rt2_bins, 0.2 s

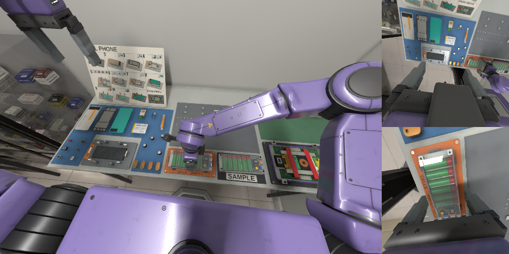R 295 28 859, 0 0 -100, 100 2 0, 88. L 406 346 1198, 0 0 -100, 0 -100 0, 94. Base. Head 7 58. Camera 119 9 1382, 53 7 -85, 12 -99 0

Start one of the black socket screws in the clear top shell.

0 133 124 129 128 128 128 15 128 128 128 128 128 128 0 128 128 128 128 128
